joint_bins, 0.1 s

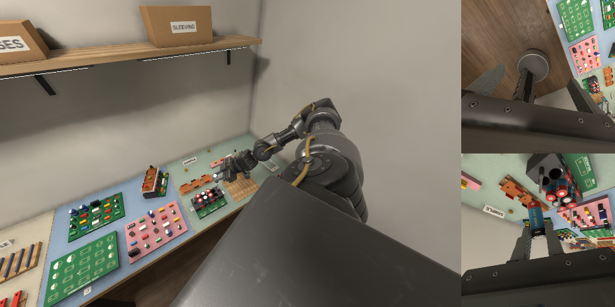R joints 53 80 -100 117 -3 -20 56, 453 -406 180, 62 29 -73, -61 76 -22, 25. L joints 152 36 -129 120 -69 42 -166, 420 290 558, 0 0 -100, 50 -87 0, 110. Torso joints 926. Base. Head -52 44. Camera 101 -65 807, 44 -57 -69, -79 -61 0

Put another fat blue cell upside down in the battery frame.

125 124 129 123 130 132 141 0 128 128 128 128 128 128 128 255 128 128 128 128 128 128
